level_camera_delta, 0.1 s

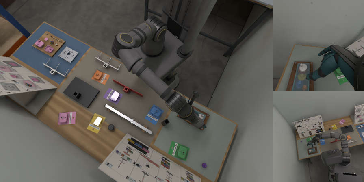R 277 719 104, 42 88 23, 49 0 -87, 48, tips 13 -2 104, 13 81 105, 5 37 62. Base. Camera 1640, -2 95 32, 100 2 0

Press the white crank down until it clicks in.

done
